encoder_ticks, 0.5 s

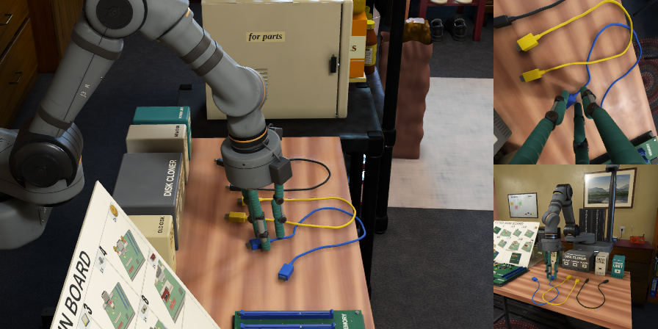R joints 31 -34 22 118 -5 37 62, 555 -43 873, 15 5 -99, 94 31 16, 29. Torso joints 690. Camera 543 -1189 1727, -2 85 -52, 100 1 -2
2396,1657,2297,3391,1996,2464,2753,29,690

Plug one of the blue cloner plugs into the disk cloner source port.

2391,1658,2304,3393,1994,2450,2765,0,690
